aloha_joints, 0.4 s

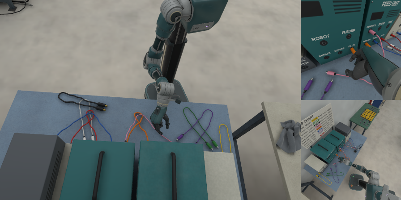R joints 5 16 12 112 -1 -73 68, 550 -336 126, 50 25 -83, 44 -90 0, 18, tips 15 24 124, 15 70 126, 6 43 74, -10 40 66, -22 39 60. Torso joints 785. Base. Camera 854 -593 1108, -44 21 -87, 31 95 8
[0.082, 0.273, 0.206, 1.956, -0.014, -1.280, 1.194, 0.18, 0.015, 0.024, 0.124, 0.015, 0.070, 0.126, 0.006, 0.043, 0.074, -0.010, 0.040, 0.066, -0.022, 0.039, 0.060, 0.785, 0.000, 0.000, 0.000]

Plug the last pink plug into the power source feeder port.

[0.120, 0.243, 0.116, 1.786, -0.013, -1.118, 1.147, 0.18, 0.014, 0.023, 0.124, 0.015, 0.070, 0.126, 0.006, 0.043, 0.074, -0.010, 0.040, 0.065, -0.021, 0.039, 0.060, 0.785, 0.000, 0.000, 0.000]
